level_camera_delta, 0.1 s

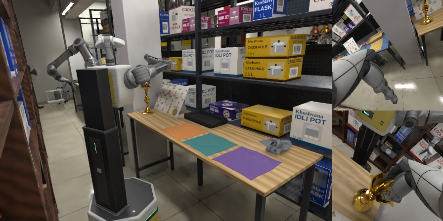R -211 318 2004, 0 100 0, -80 0 -59, 37, tips 14 24 134, 26 77 136, 7 77 135, -11 43 71. L -910 327 1900, 0 100 0, -55 0 -84, 104, tips 9 10 133, 25 -112 135, 7 -113 135, -11 -113 131. Base. Camera 597, -2 28 96, 100 6 0

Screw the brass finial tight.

R500500500500500500496t500503500i500496500m500498500r500500500 L500500500500500500500 B500500500
